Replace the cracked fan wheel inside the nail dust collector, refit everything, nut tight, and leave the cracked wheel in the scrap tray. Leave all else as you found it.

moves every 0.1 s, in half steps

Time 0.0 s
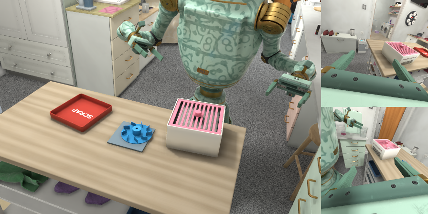C534 R498631546562529427440458432110e496646647 L618637472435518427426501567110e643639586

R498502506 L499498504 B500500500
R491502497503506499500 L498500495501500498500
R479502482508514496494 L491504482503500497492
R467504467513522494500 L482506466507502492500
R460504463515526493496 L473506448511502487495
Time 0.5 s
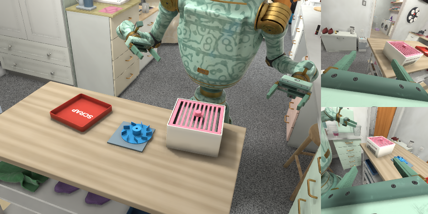C534 R493631541554532422431464437100e495648644 L615637465435524428426502568097e647641580

R457504460517530493500 L465502437513502488500
R453504458519530494497e469516432 L457498434513502488495e547528366
R452504460519530494500 L448492437513500488500e534524359
R453504465519532494496 L440486441513500488496e526514359
R453504471517532493500 L435480450511502487500e517504360
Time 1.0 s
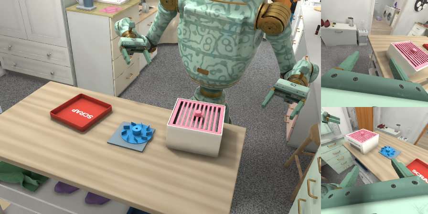C534 R481631529533544416413479455093e489650633 L602635447437539433427502569088e657647551

R456504474517532493496 L430476459510502489495e510494362
R457506479519532494500 L425474467512502489500e504486366
R458506481519532494497 L420474474512502489496
R458506486517532493500 L417472484510502489500
R461506491518530491496e441478456 L413472493510502489495e489456380
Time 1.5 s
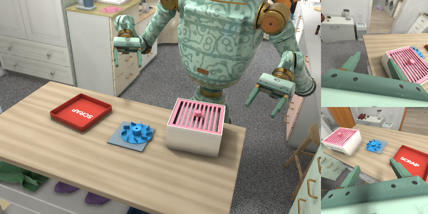C534 R470631522511556418402490480082e481649624 L582628439441552438428502570074e656643517

R462504493518530491500e430466463 L409472505513504488500e514416374
R465506498519532494496e430462463 L409476513513504488494e526380371
R467504503519532494500e433460460 L416480517512502485500e507376384
R470504507518530491496e425446466 L419484527512502485492e478396405
R471504511518530491500e412424474 L419492538514502484500e458422426
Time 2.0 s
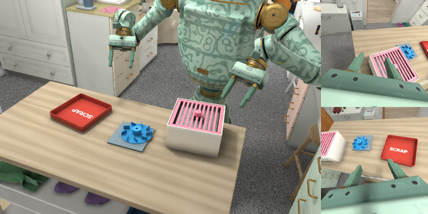C534 R462631521493570429400498508074e466639623 L559623444447567448431501572060e654615482

R473504516520532492497e412412474 L424504548517502482493e446444443
R476504521518532491500e423412467 L432516555517502482500e447462458
R477502524518532491496e435420461 L441524560514504484494e453476471
R480502527518530491500e446426449 L453528556514504484500e464486483
R484500528518530491500e456434443 L465528547513502486500e478490490
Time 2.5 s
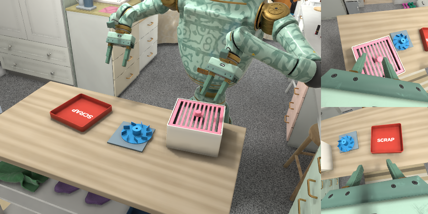C534 R457631525479582446407500537067e448616624 L545629458458582460432501574047e634604469

R488502528515528493500e468450440 L476526538512502489500e495492496
R490500522512522496500e477468439 L485520531510504491500e508496501
R492502516508514496500e486484442 L490514522506502494500e520500505
R494504511503506497497 L494506513503500499497
R497506508501500498497 L497502508
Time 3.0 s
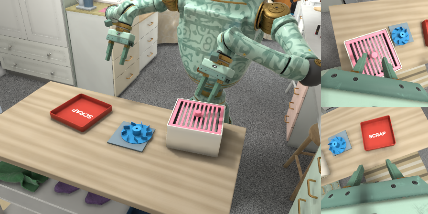C534 R455630529474586456414500550064e443607622 L542632463462586465433500574044e628602467

R498506506
hold
hold
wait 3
R495506509 L495502507
R495508509
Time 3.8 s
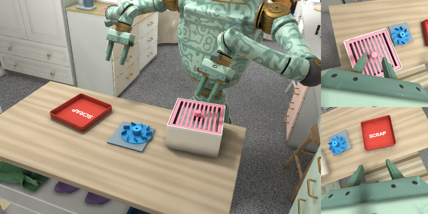C534 R455630529474586456413500550064e443607622 L542633463462586465433500574044e628602467

R495508509 L495502507
hold
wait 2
L495500507
L492500510501502498500 B502501502
L488500515 B503502504
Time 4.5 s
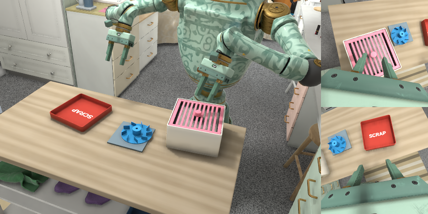C534 R455630528475586456413500550064e443607622 L541632464462586466433501575044e627602467

L486502516500502500500 B505503506
L484502522500504500500 B506504508
L482502528500504500500 B507505510
L479502531502504501500 B508506511
L476502532502506501500 B509507512
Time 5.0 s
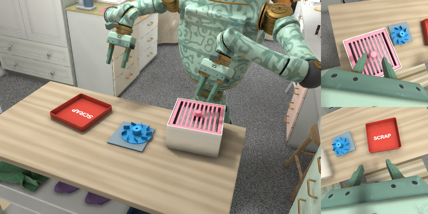C534 R458630520476586455412500547064e443607613 L542632464462586466433500575044e626602464

L474502533500506500500 B510507513
L470502536500506500500e503498499 B511507515
L466500537498506499500e501492496 B512508516
L468500542500506500500e503494499 B513509517
L470500545502506501500e502496501 B513509517
